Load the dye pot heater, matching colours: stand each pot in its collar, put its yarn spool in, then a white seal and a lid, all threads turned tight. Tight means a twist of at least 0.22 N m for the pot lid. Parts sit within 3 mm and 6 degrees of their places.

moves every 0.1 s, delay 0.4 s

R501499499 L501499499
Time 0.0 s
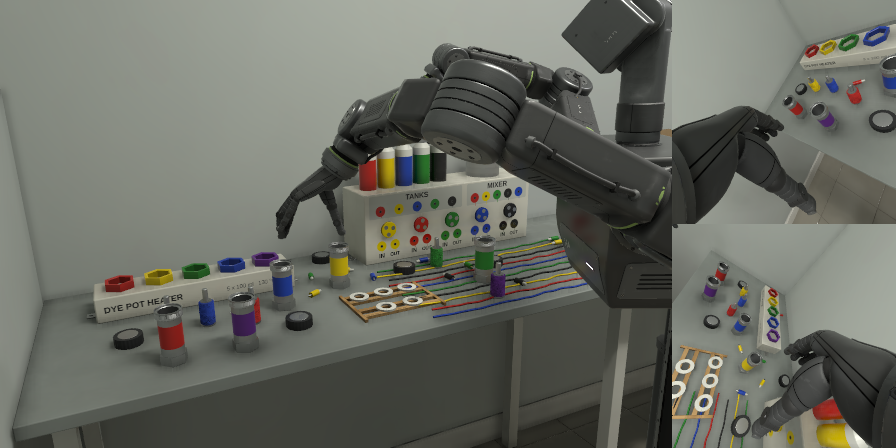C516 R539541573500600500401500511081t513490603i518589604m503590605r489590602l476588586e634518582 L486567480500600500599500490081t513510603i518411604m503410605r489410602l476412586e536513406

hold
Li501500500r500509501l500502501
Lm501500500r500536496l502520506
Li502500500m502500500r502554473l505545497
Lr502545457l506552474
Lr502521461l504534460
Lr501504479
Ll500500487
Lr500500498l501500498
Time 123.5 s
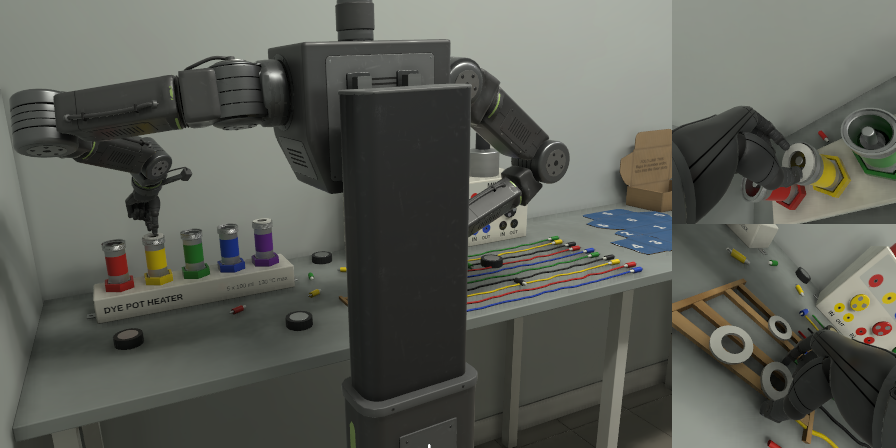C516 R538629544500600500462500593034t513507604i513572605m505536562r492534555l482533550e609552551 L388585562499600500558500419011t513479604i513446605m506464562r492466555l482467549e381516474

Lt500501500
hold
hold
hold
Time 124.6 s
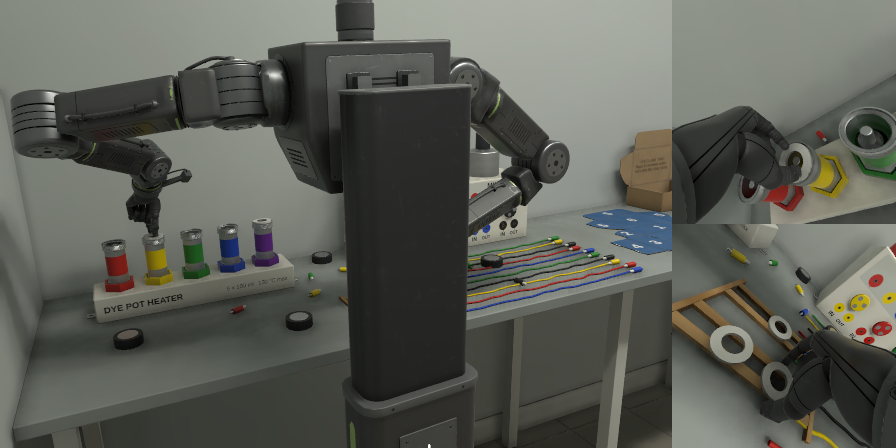C516 R538629544500600500462500593034t513507604i513572605m505536562r492534555l482533550e609552551 L388586563500600500557500418013t512479604i513442605m505464563r492466556l482467550e381516474

L500502498500518500500t499502501
L500502497500518500500t498502501i500502500
L500502497500518500500
L500502498500515500500t497503501i501502500
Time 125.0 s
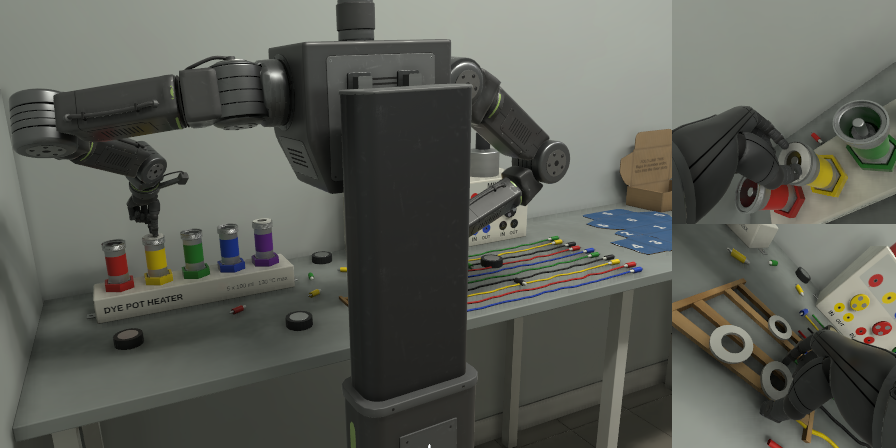C516 R538629544500600500462500593034t513507604i513572605m505536562r492534555l482532550e609552551 L388586563500600500545500411013t514478604i512441605m505464563r492466556l482467550e381516473

Lt496504501i501503500
L499500498500504500500
L499495498t496504500
L500493498
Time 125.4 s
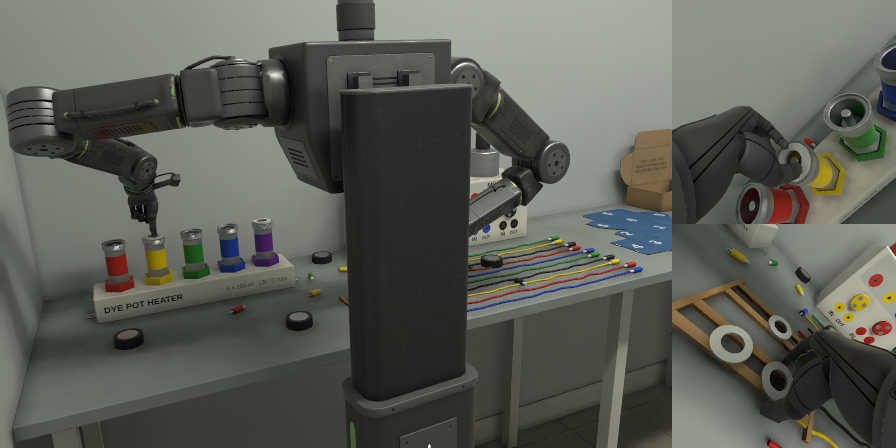C516 R538629544500600500462500593034t513507604i513572605m505536562r492534555l482533550e609552551 L388586562500600500525500403012t515477604i512441606m505464563r492466556l482467550e381515471

Lt499501499i500503499
Lt501499500i500500499
Lt502498500i500499500
hold
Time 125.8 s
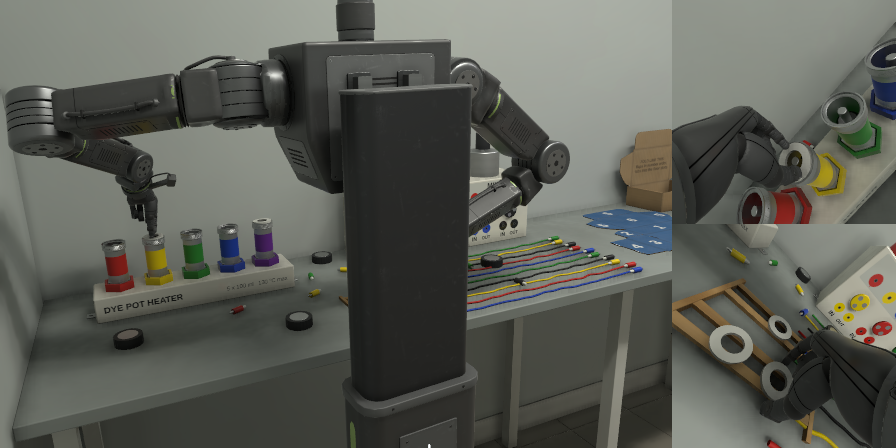C516 R538629544500600500462500593034t513507604i513572605m505536562r492534555l482532550e609552551 L388586562500600500520499402015t511480605i513442606m505464563r492466556l482467550e381515470

hold
Lt500502500i499497500
Lt500508500i499491500
Lt500513500i500486500
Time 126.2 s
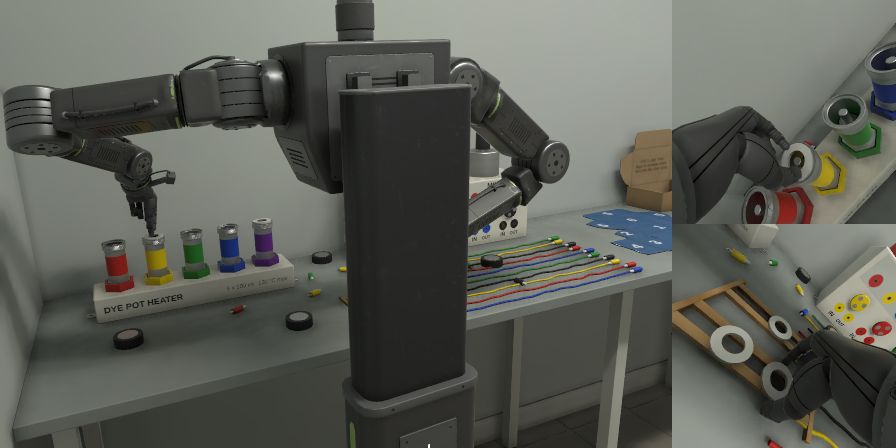C516 R538629544500600500462500593034t513507604i513572605m505536562r492534555l482533550e609552551 L388585562500600500520500402014t512480605i513443605m505464563r492466556l482467550e381514470

Li500489500
hold
hold
hold
Lt500501500
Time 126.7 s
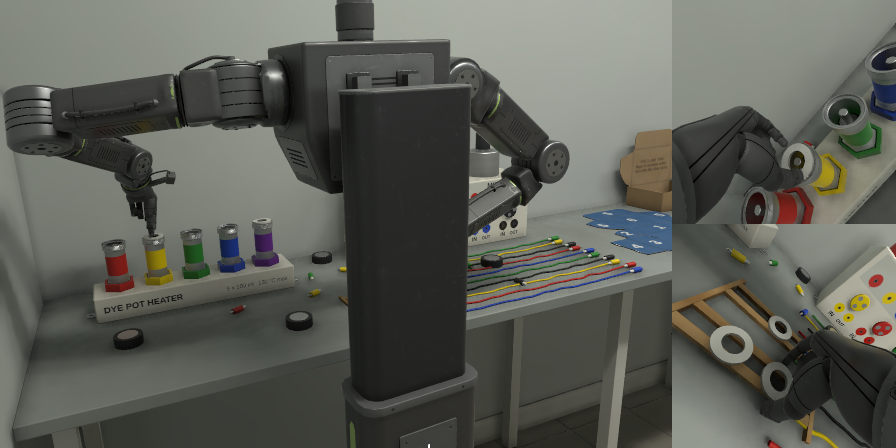C516 R538629544500600500462500593034t513507604i513572605m505536562r492534555l482533550e609552551 L388585562500600500520500402024t512486605i512435606m505464563r492466556l482467550e381514470

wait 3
L500498499t500503500i500496500
L500497499500499500500t500504500
L500497499501493500500t500503500
L501498499501486501500
L501500499502481501500
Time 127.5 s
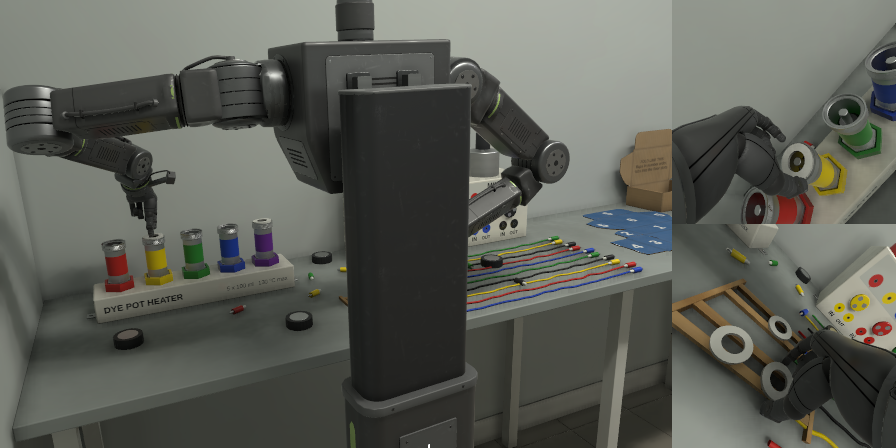C516 R538629544500600500462500593034t513507604i513572605m505536562r492534555l482532550e609552551 L388585562500600500520500402034t512493605i512429605m505464563r492466556l482467550e381514470

L502499499502478501500
L501499499503478501500
L501499499503478502500
L501499499503478502500
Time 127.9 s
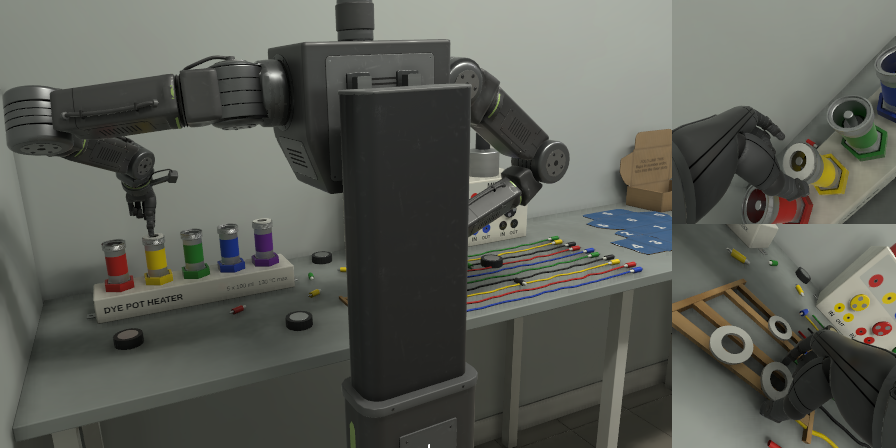C516 R538629544500600500462500593034t513507604i513572605m505536562r492534555l482533550e609552551 L388584562500600500529500404039t512496605i512425605m505464563r492466556l482467550e382515469

L501499499502478502500e500502514
L501499499502478502500
L501499499502478502500
L501500499502478502500
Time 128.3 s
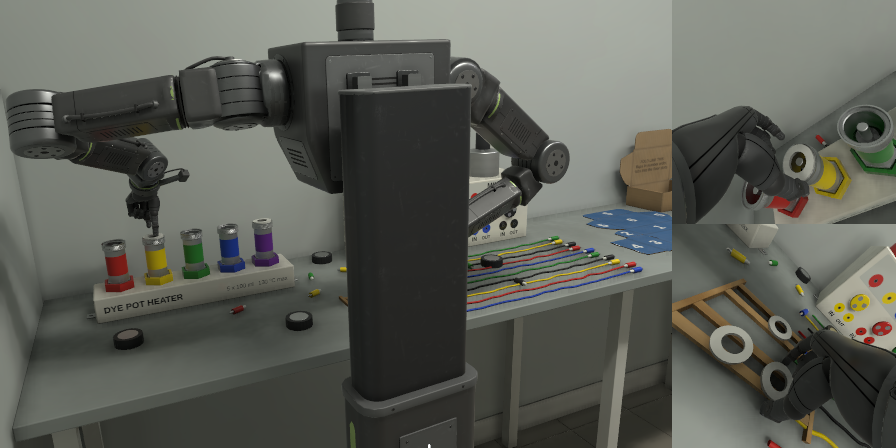C516 R538629544500600500462500593034t513507604i513572605m505536562r492534555l482533550e609552551 L388584562498600503552504415039t512496605i512425605m505464563r492466556l482467550e382516471

L501500499502477502500
L501499499501478502500
L501500499501479502500e502501523
L501503499501485502500
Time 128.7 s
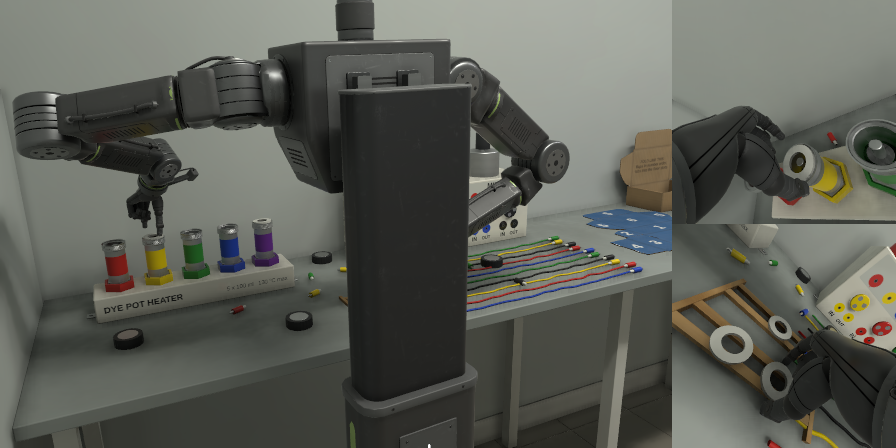C516 R538629544500600500462500593034t513507604i513572605m505536562r492534555l482533550e609552551 L388584562495600505572507431039t512496605i512425605m505464563r492466556l482467550e381517475

L501505499
L501508499
L501508499
L500509499
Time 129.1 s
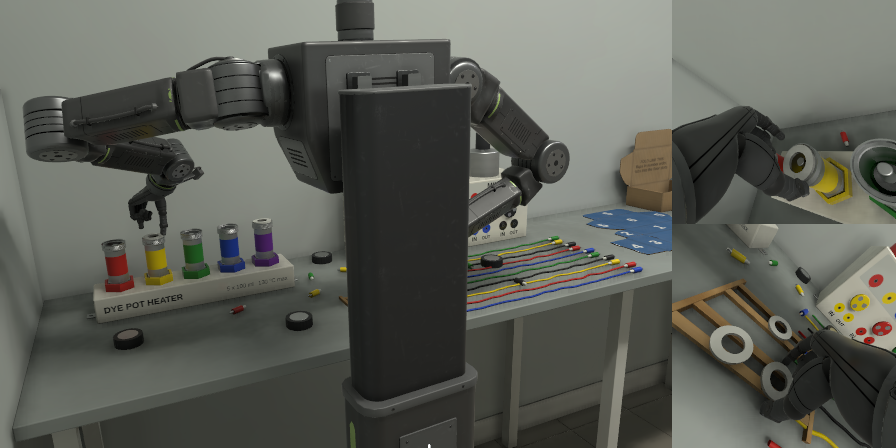C516 R538629544500600500462500593034t513507604i513572605m505536562r492534555l482533550e609552551 L388584562492600505587509452039t512496605i512425605m505464563r492466556l482467550e382519481

L500508499
L500506499
hold
hold
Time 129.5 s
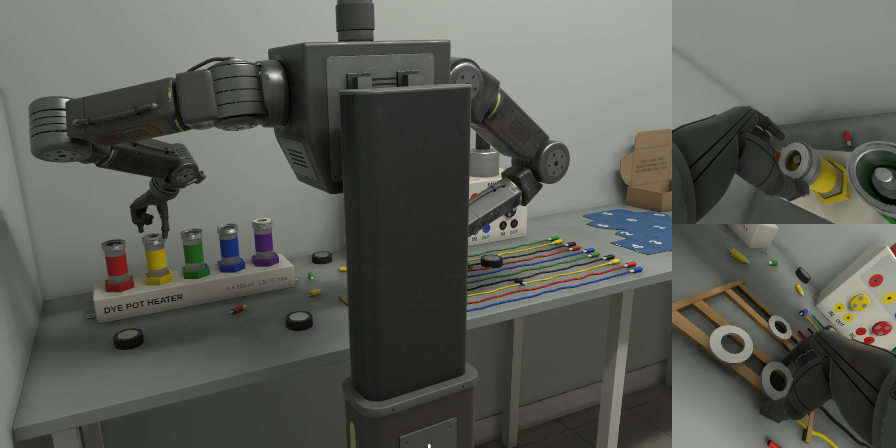C516 R538629544500600500462500593034t513507604i513572605m505536562r492534555l482533550e609552551 L388587562491599505589511456039t512496605i512425605m505464563r492466556l482467550e382520484

hold
L502499499t500499500i500502500
Lt500493500i500508500
Lt500489500i500511500
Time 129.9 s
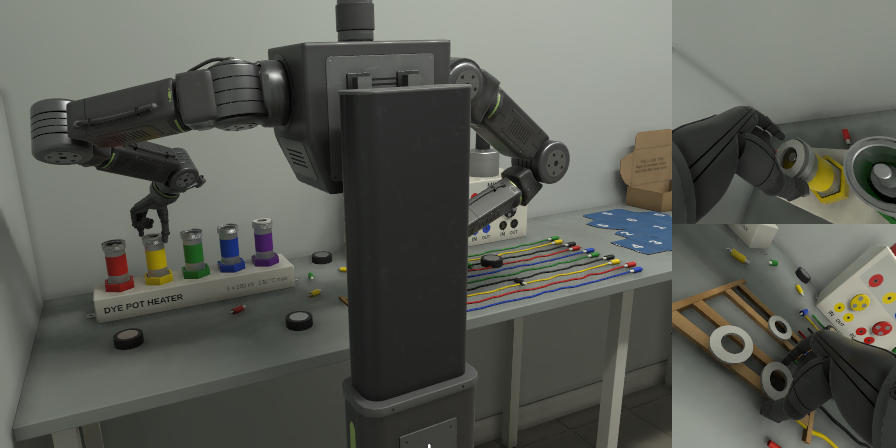C516 R538629544500600500462500593034t513507604i513572605m505536562r492534555l482533550e609552551 L388589562491599505589511456039t512496605i512425605m505464563r492466556l482467550e382520485

Lt500490500i500510500
Lt501499500i501504500
Lt502487499i502515498m500500498r500500498l500500498
Lt502476495i503526494m500500497
Lt502472494i503529493r500500497
Lt502469492i503530491m500500497l501500498
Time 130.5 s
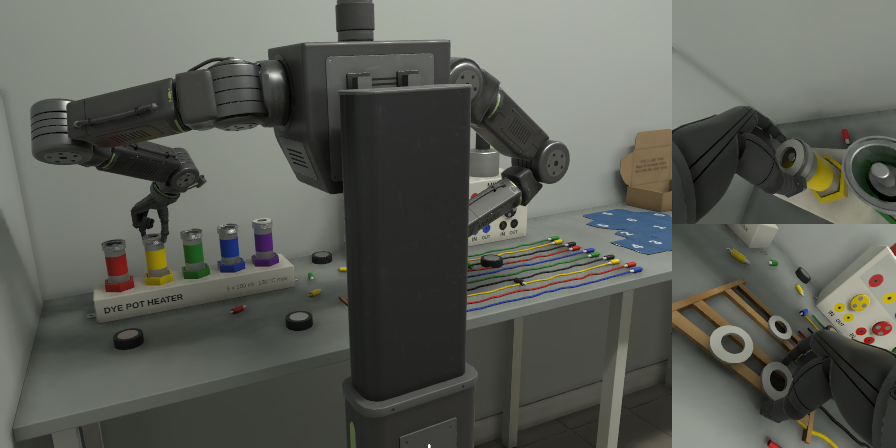C516 R538629544500600500462500593034t513507604i513572605m505536562r492534555l482533550e609552551 L388589562491599505589511456031t512491605i512431606m505464563r492466556l482467550e382521485

Li503531490m500500497r499500498
Lt501485498i502517497m500500499r500500499l500500499
L500501498499499500500t501500500i502500500m500500502r500500501l499500501
Lt501501500i502499500
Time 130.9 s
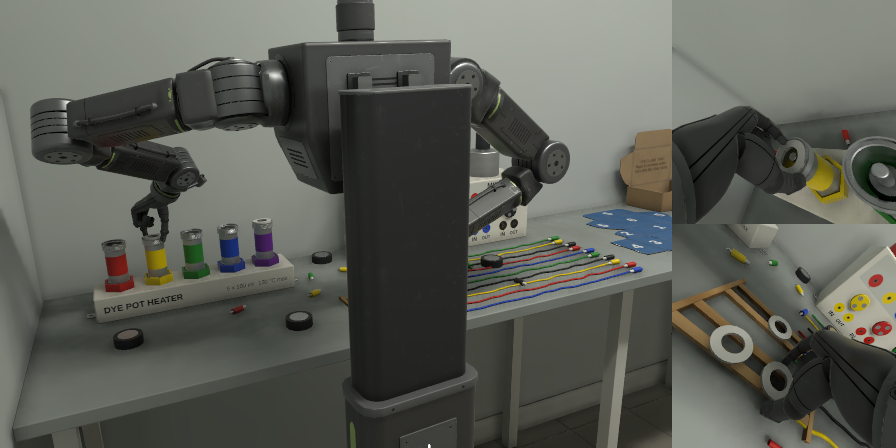C516 R538629544500600500462500593034t513507604i513572605m505536562r492534555l482533550e609552551 L388588562490599505589511456026t513488605i513435605m505464560r492466554l482467548e382520485

Lt500502500i501498500l500500501
Lt500502500i501497500
Lt500502500i500496500
Lt500504500i500493501m500500501r500500501l500500501
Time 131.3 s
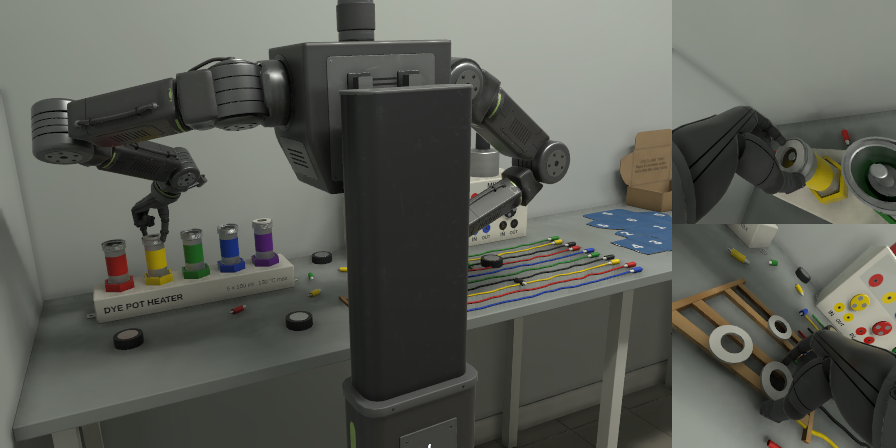C516 R538629544500600500462500593034t513507604i513572605m505536562r492534555l482533550e609552551 L388588562490599505589511456027t512489605i512435605m505464558r492466552l482467547e382520485

Li499492501
L500500499i499494500m500500502r500500502l500500501
Li500499500
L500498499500500499500i500502500l501500501
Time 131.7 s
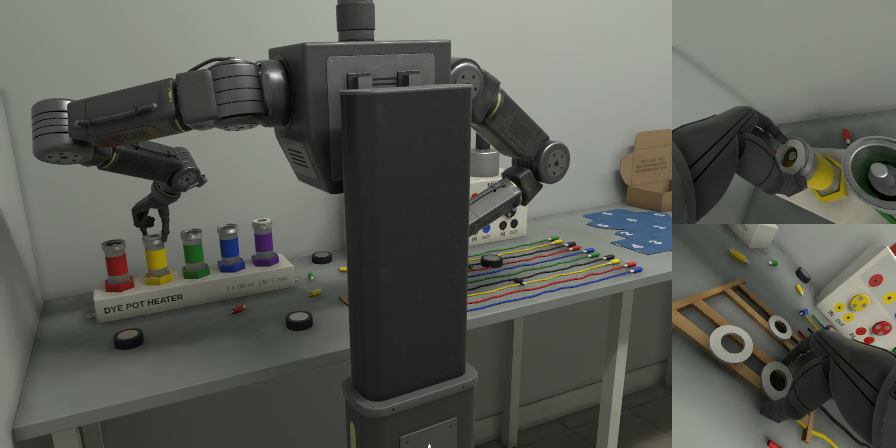C516 R538629544500600500462500593034t513507604i513572605m505536562r492534555l482533550e609552551 L388588562490599504589511456031t513491605i513432605m505464560r492466553l482467548e382521485

L500495499499500497500
L500493500498500495500
L500491500497500495500
L499491500497500495500
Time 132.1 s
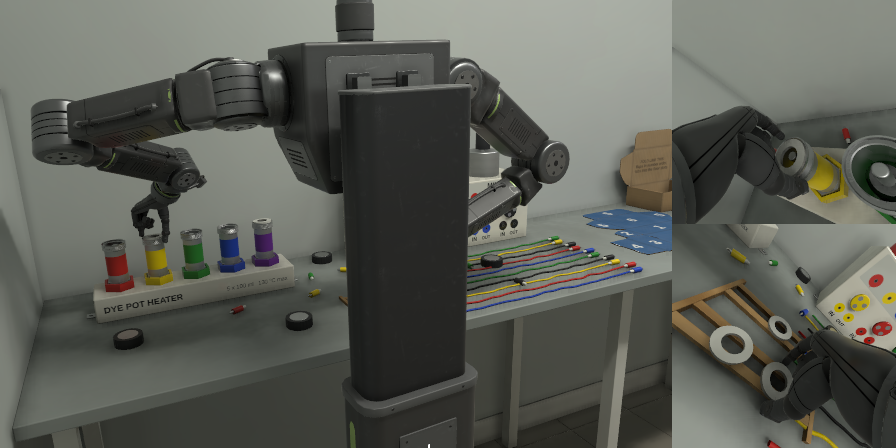C516 R538629544500600500462500593034t513507604i513572605m505536562r492534555l482533550e609552551 L388589562490599504589511456038t513495605i512425605m505464562r492466555l482467549e382521485

L499491499497500495500
L499492499497500495500
hold
hold
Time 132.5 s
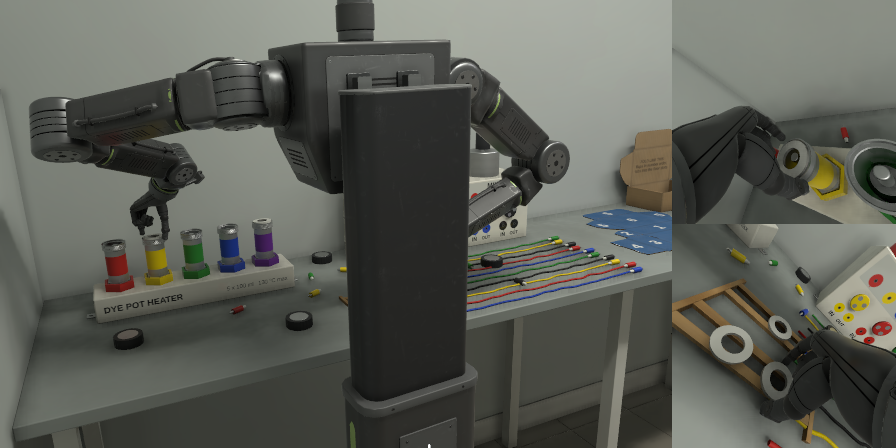C516 R538629544500600500462500593034t513507604i513572605m505536562r492534555l482533550e609552551 L388587562495600502590506456037t513495605i513427606m505464562r492466555l483467550e382519485

hold
hold
Rt500506500i500494500 Lt500501500i500499500
Rt500510500 Lt500496500i500504500m500500499r500500499
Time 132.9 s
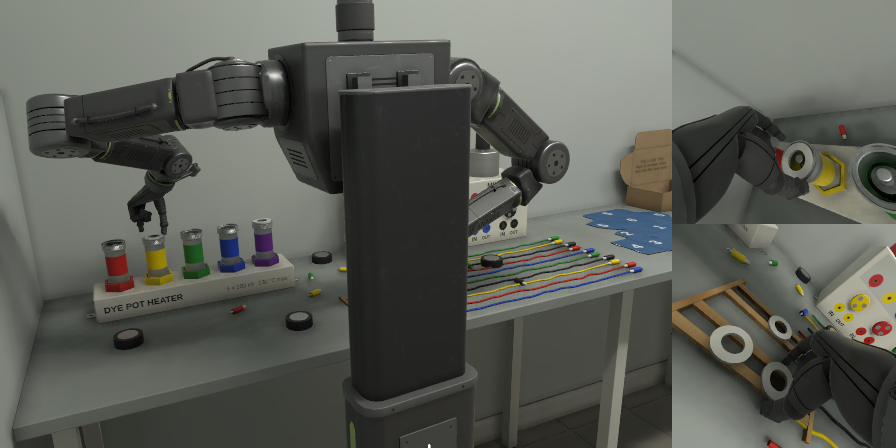C516 R538629544500600500462500593034t513507604i513572605m505536562r492534555l482533550e609552551 L388585562500600499590499456037t513495605i513427606m505464562r492466555l483467550e382518484

Rt500505500i500494500 Lt500499500i500501500m500499500r499500500
Rt500499500i500499500 Lt500499500i500501500
Rt500503500i500494500m500500499 Lt500494500i500506500m500500499r500500499l500500499
Rt501509499i501490499m500500498r500500498l500501498 Lt500500499i500501500m500500501r501500500l500501500
Rt501513499i501488499m500500497l501500498 Lt500495500i500505500m500500499r500500499l500500499
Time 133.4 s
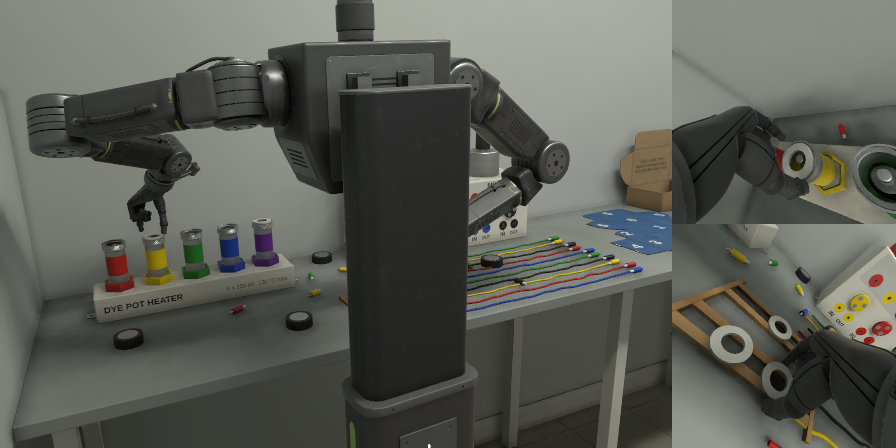C516 R538629544500600500462500593028t513511604i513568605m505536562r492534555l482533550e609552551 L388585562501600499590499456037t513495605i513427606m505464562r492466555l483467550e382518484

Rm500500497r500500497 Lt500503500i500497500m500500501r500500501l500500501
Rt500513498i501487498m500500497l501500498 Lt500502500
Rm500500497r500500498
Rr500500498l500500498
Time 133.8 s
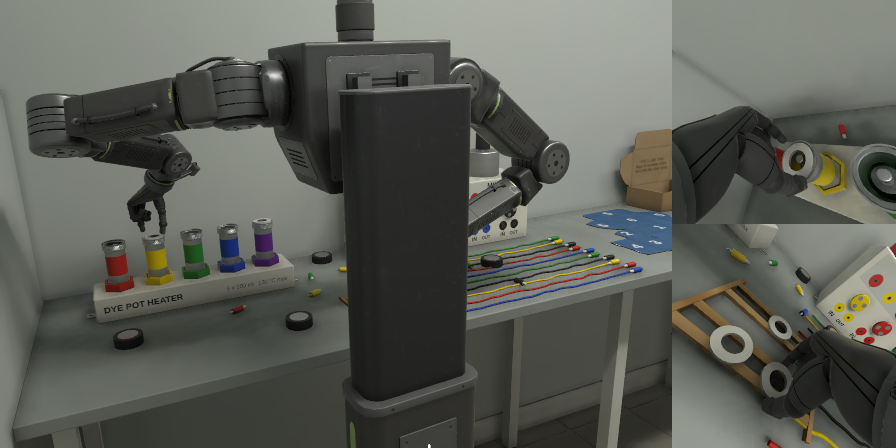C516 R538629544500600500462500593027t513511605i513566605m505536561r492534555l482533549e609552551 L388585562500600499590499456030t513491605i513432606m505463562r492466555l482467549e382518484

Rm500500497r500500498l500500498
R500496499 L500498498500501500500
R499488500t501513498m500500498r500500498l500501498e504496496 L499495495500504500500
R495481501500498500500e506495494 L498492490501508500500
R488477502500494500500m500501498r500501498e505496494 L496489484501513500500
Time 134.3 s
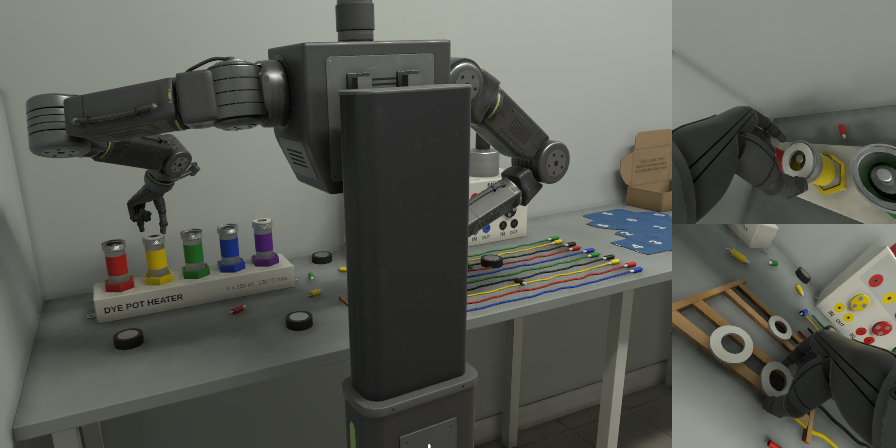C516 R538629544500600500462500593026t512512604i512566605m505536557r492534551l482533546e609552551 L388585562500600499590499456034t513493604i513429606m505463562r492466556l482467550e382518484

R477476504500489500500e500501499 L495488479501517500500
R466476507500483500500 L494488476500520500500
R457476510500480500500 L493489475500522500500
R451476511500478500500r500501499l500501499 L492491474500522500500
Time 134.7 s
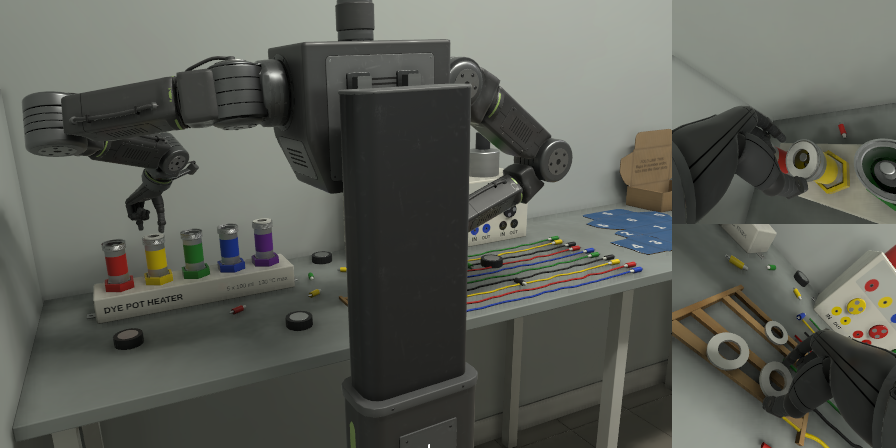C516 R537625544500600500461500592026t512513604i512566605m505536554r492534549l482534544e610551550 L387583560500600499587499451034t513493604i513429606m505463562r492466556l482467550e382517482

R448476512501477500500 L492492474500522500500
R445475512501477501500 L493492474500522500500
R443474513500477501500e459516530 L493492474500523500500
R441473513500478501500e454514534 L493492474500523500500
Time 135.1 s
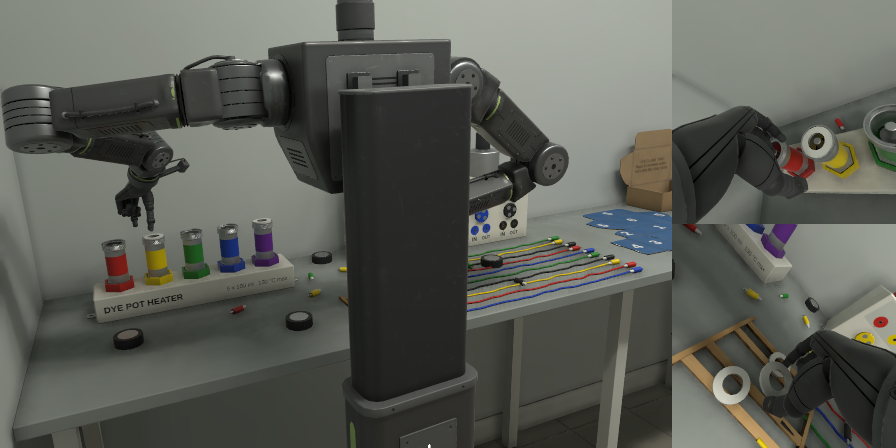C516 R527618546500600500447501585026t512513604i512566605m505537553r492534548l482534544e609553551 L386580553500600499576499435034t513493604i513429606m505463562r492466556l482467550e382514469

R440473513500479500500e448510537 L493493474501523500500
R440474513500480500500e444505538 L493494474501522500500
R440475513500482500500e443501536 L493494474501522499500
R440475514500483501500e442497533 L493495474500522500500
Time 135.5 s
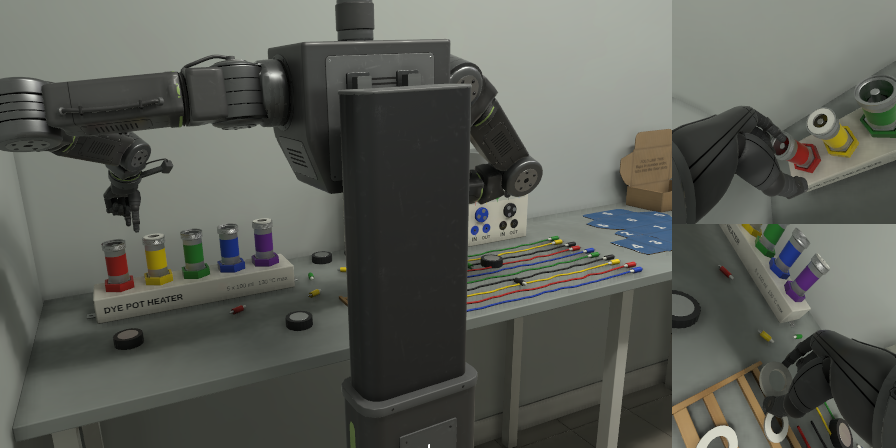C516 R506609550500600500425500566026t512513604i512566605m505537553r492535547l482535543e598559558 L383577544500600499553499415034t513493604i513429606m505463562r492466556l482467550e384511454

R440475514500484501500 L493495475500522500500
R440476514500486501500 L494495476500521500500
R440477513500487501500e442488521 L495495479500518500500
R440477513500488501500e442477524 L497496484500514500500
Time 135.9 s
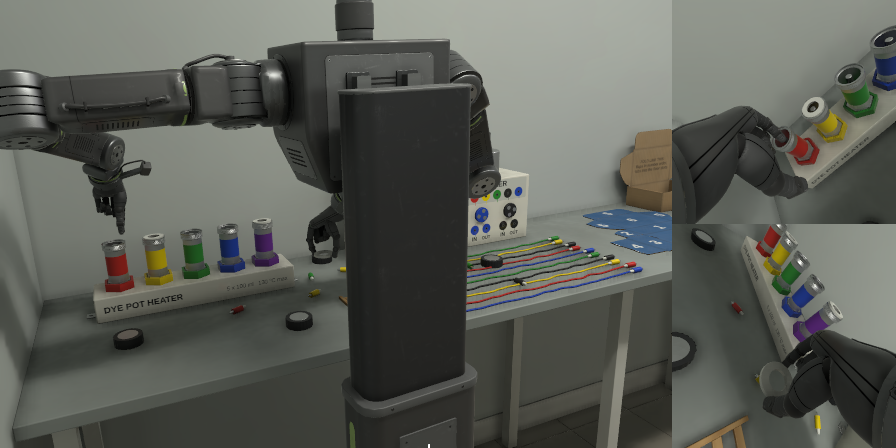C516 R485600555501600500411501546026t512513604i512566605m505537553r492535547l482535543e579562570 L380575535500600500530500405034t513493604i513429606m505463562r492466556l482467550e389509442

R440477514500490501500e442473521 L499498489500510500500
R440478515500491501500e443474515
R439480515500492500500 L501499498
R439482514500493501500
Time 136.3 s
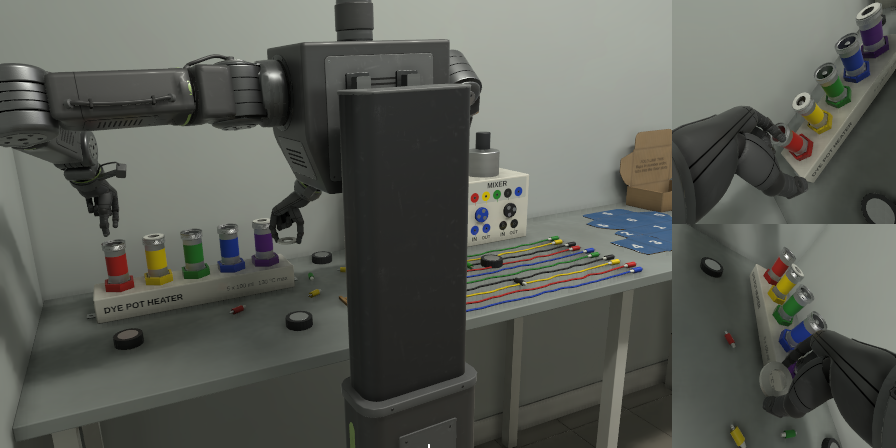C516 R464592559501600500405501531026t512513604i512566605m505537553r492535547l482535543e559560578 L378574528500600500507500400034t513493604i513429606m505463562r492466556l482467550e393507436

R438485514500495501500
R438491514500496501500
R438496514500497501500e445477487
R441501514e446469487
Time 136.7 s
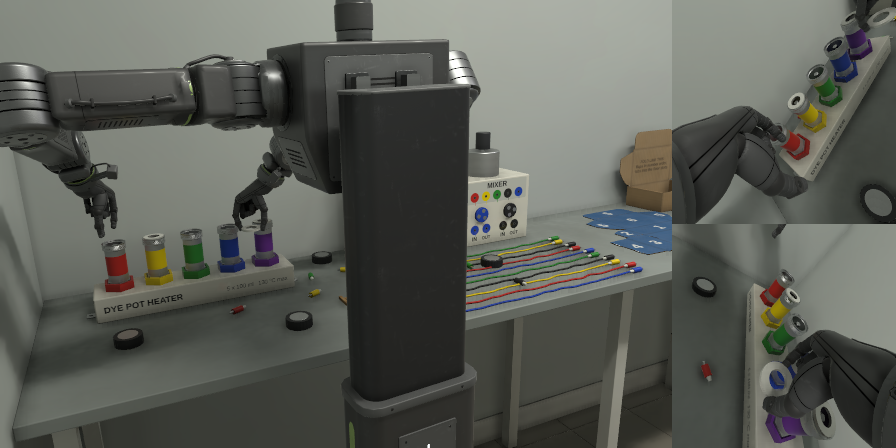C516 R443585563501600500402501520026t512513604i512566605m505537553r492535547l482535543e539551584 L377573526500600500500500400034t513493604i513429606m505463562r492466556l482467550e394507434

R450505513e453466488
R463508510e463475487
R478507507e477487489
R490505504
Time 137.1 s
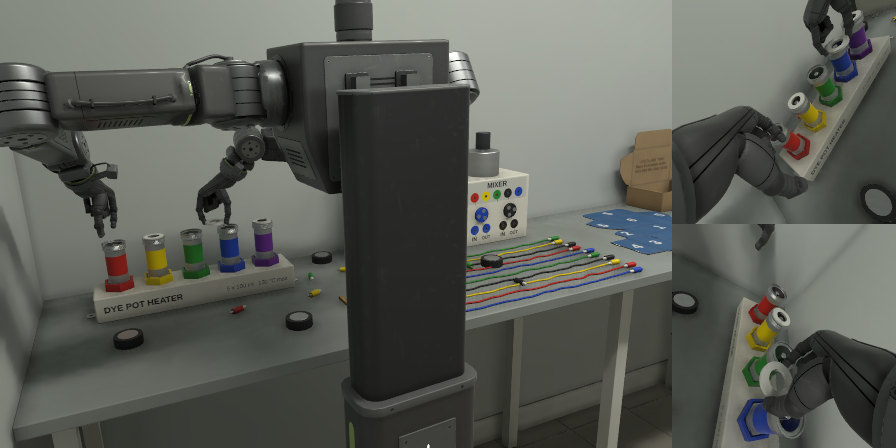C516 R421582567501600499401501514026t512513604i512566605m505537553r492535547l482535543e520545580 L377573526500600500500500400034t513493604i513429606m505463562r492466556l482467550e394507434

R498502502501500501500
hold
hold
hold
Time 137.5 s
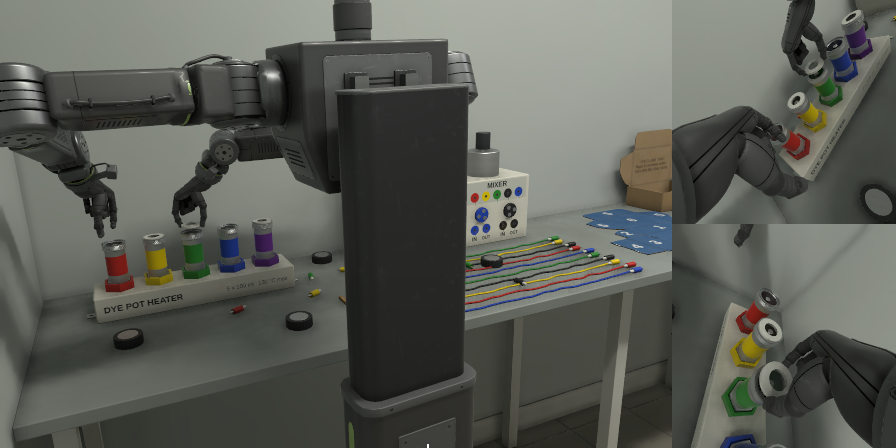C516 R408585570501600500401501514026t512513604i512566605m505537553r492535547l482535543e507535576 L377574526500600500500500400034t513493604i513429606m505463562r492466556l482467550e394507434

R503503500
R503505501
R503505501
R502504500
hold
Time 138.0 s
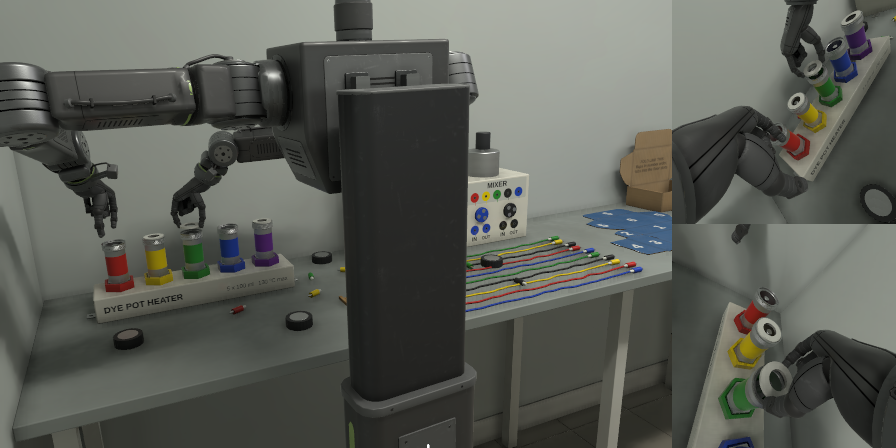C516 R408585570500600500401500514026t512513604i512566605m505537553r492535547l482535543e506535575 L377573526500600500500500400034t513493604i513429606m505463562r492466556l482467550e394507434

hold
hold
hold
hold
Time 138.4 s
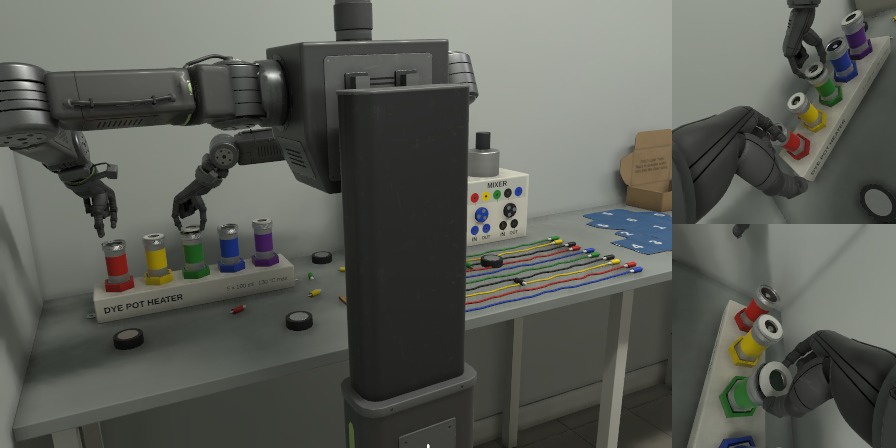C516 R408587571500600500401500514026t512513604i512566605m505537553r492535547l482535543e506536575 L377573526500600500500500400034t513493604i513429606m505463562r492466556l482467550e394507434

R502499500
R503498500
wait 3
R501499499
R500499499
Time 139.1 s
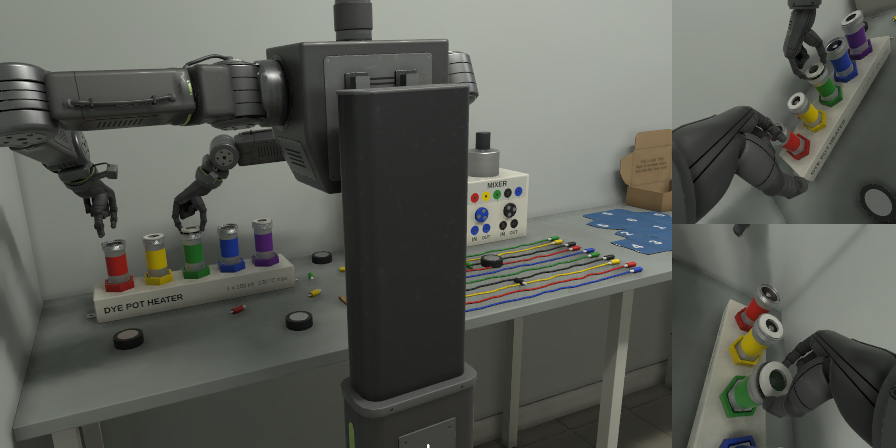C516 R408587571500600500401500514026t512513604i512566605m505537553r492535547l482535543e506536575 L377573526500600500500500400034t513493604i513429606m505463562r492466556l482467550e394507434

hold
hold
hold
Rt501510499i501490499
Rt500503500i500497500
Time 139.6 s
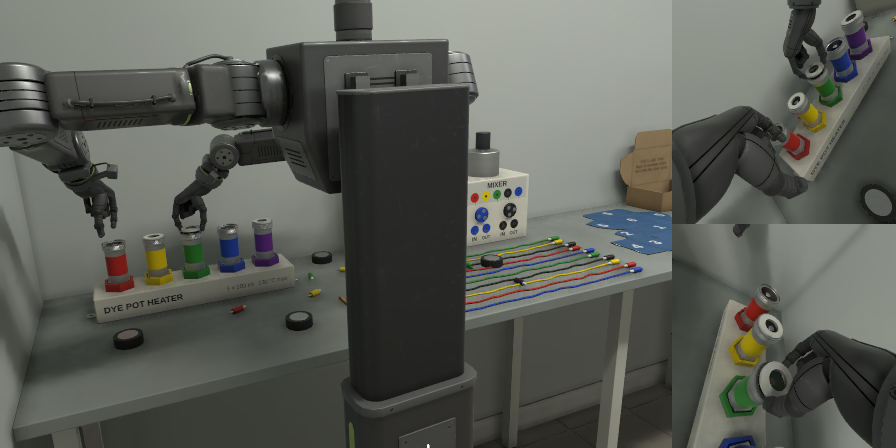C516 R408587571500600500401500514026t512513604i512566605m505537553r492535547l482535543e506536575 L377573526500600500500500400034t513493604i513429606m505463562r492466556l482467550e394507434

Rt500499500i500501500
Rt500499500i500501500
Rt500498500i500502500
Rt500498500i500502500
Rt500496500i500504500m500500501r500500501l500500501
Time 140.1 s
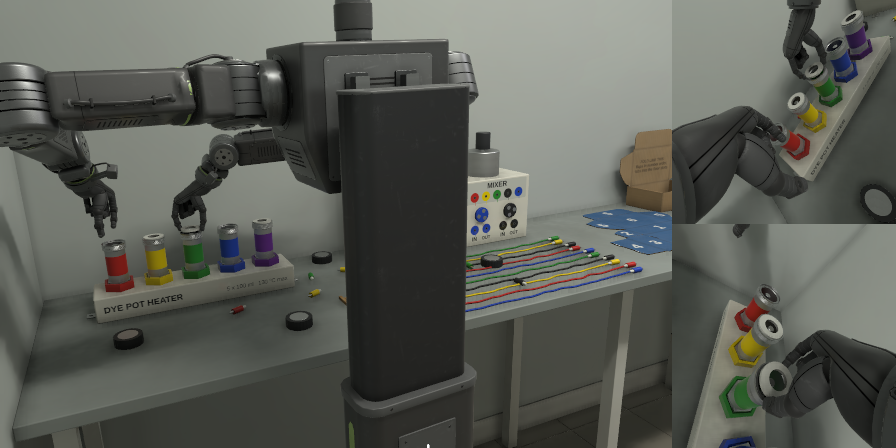C516 R408587571500600500401500514027t513512605i512566605m505537553r492535547l482535543e506536575 L377573526500600500500500400034t513493604i513429606m505463562r492466556l482467550e394507434

Rm500499505l501498502
Rm500499506r500499505l500498504
Rt500499500m500499506r500499504l500499503
Rm500500505l500500502
Rr500500502l500500501
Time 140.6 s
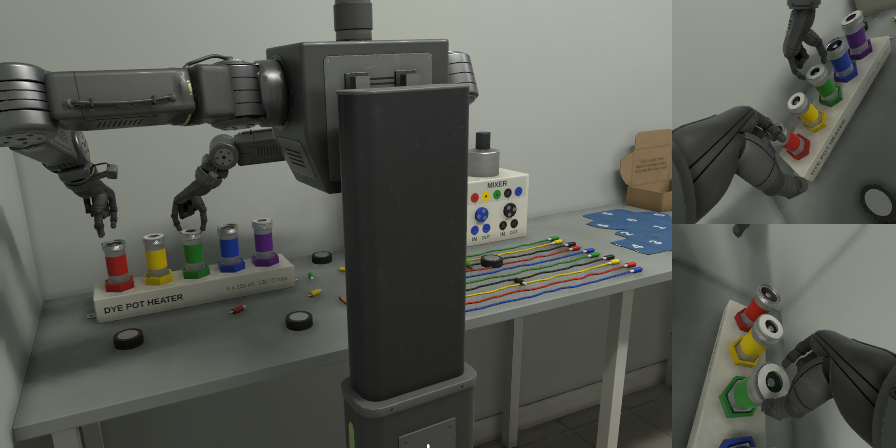C516 R408587571500600500401500514032t512509605i512569605m505537553r492535548l482535543e506536575 L377573526500600500500500400034t513493604i513429606m505463562r492466556l482467550e394507434

Rl500500501
Rr500500502l500500501
Rl500500501
Rr500500502l501500503
